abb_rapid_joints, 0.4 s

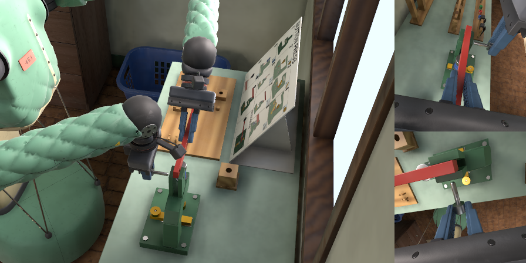R joints -35 112 46 115 116 -85 39, 639 -422 210, 0 14 -99, -1 -99 -14, 19. L joints 100 12 -86 94 -73 50 -10, 709 -319 233, 0 -71 -70, -100 0 0, 12. Torso joints 507. Base. Camera 870 -1140 1122, -11 69 -72, 98 19 3
T_ROB_R: MoveAbsJ [-34.9,111.7,46.2,115.0,115.7,-85.4,39.4], vmax, fine, tool0;
T_ROB_R: g_MoveTo 18.6;
T_ROB_L: MoveAbsJ [100.4,12.4,-86.4,94.1,-72.7,49.7,-10.3], vmax, fine, tool0;
T_ROB_L: g_MoveTo 11.9;
Set_torso [507.4];
Set_base [0.0,0.0,0.0];

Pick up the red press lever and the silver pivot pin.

T_ROB_R: g_MoveTo 0.4;
T_ROB_L: MoveAbsJ [99.9,12.5,-86.8,94.4,-73.3,49.1,-10.2], vmax, fine, tool0;
T_ROB_L: g_MoveTo 0.2;
